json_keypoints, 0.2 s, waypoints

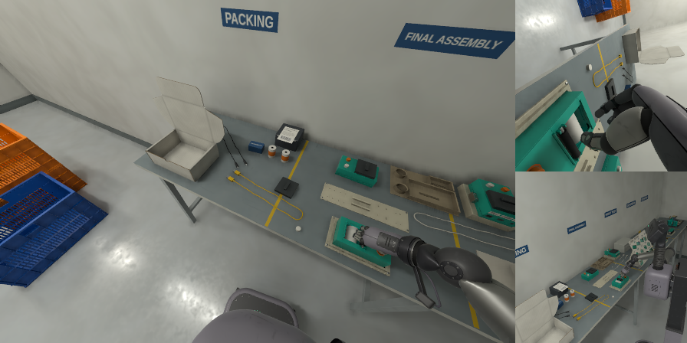R 379 -227 102, 43 -7 -90, 18 98 1, 15, tips 12 20 105, 13 59 105, 5 36 62, -8 34 55. Base. Camera 123 20 620, 61 19 -77, 30 -95 0
{"arm": {"points": [326.8, -219.4, 210.4, 375.4, -244.8, 102.2, 381.8, -210.1, 102.7], "thumb": [12.3, 19.9, 104.6], "index": [12.7, 58.9, 105.1], "middle": [5.0, 36.5, 61.8], "ring": [-8.3, 33.9, 55.0]}, "base": [0.0, 0.0, 0.000]}

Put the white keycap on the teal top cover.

{"arm": {"points": [333.3, -159.8, 206.3, 385.5, -174.9, 97.9, 384.4, -139.9, 98.2], "thumb": [12.5, 19.7, 104.6], "index": [12.3, 58.6, 105.0], "middle": [4.9, 36.5, 61.4], "ring": [-8.3, 34.0, 54.8]}, "base": [0.0, 0.2, 0.000]}
